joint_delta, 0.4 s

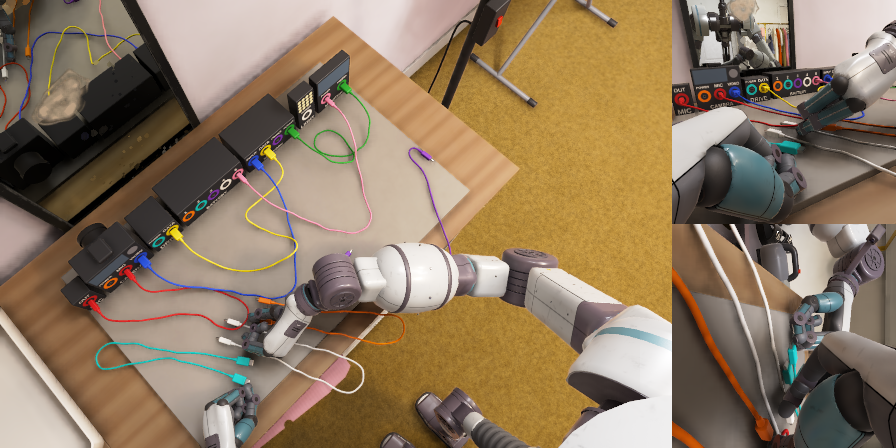R joints 42 22 -44 115 54 -55 -86, 582 134 30, 66 39 -64, -48 88 3, 9, tips 21 37 153, 23 79 154, 9 54 93. L joints 2 14 19 126 64 -64 -14, 484 238 -6, 15 -56 -82, -94 18 -29, 0, tips 46 -81 125, 29 -56 79, 8 -50 80. Torso joints 481. Base. Camera 374 84 1095, 22 -22 -95, -70 -71 0

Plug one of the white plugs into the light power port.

R519485496475505498497495t501505499i500495499m500500497 L501497499486509504490500t497501501i500500500m500500503 B500500500
